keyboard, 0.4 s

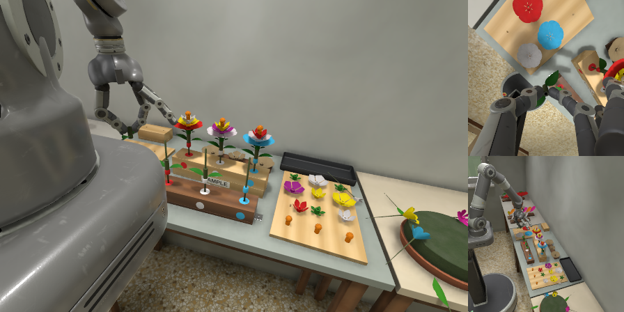R -260 239 557, 5 100 4, 86 -6 51, 8, tips 0 -17 176, 30 110 168, 0 14 178, -30 111 167. Base. Camera 451, 4 49 87, 100 -8 0

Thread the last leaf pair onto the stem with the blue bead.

> d77 r16 s19 e26 x8
